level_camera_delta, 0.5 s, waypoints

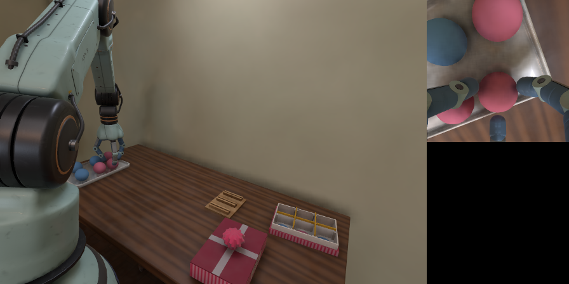R -376 388 833, -1 100 1, 100 1 9, 44, tips 0 -30 146, 26 15 147, -26 15 147. Base. Camera 435, 2 33 94, 100 -7 0

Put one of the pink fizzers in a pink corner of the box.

R500509500500500500499t500502500i498499500m502499500 B500500500
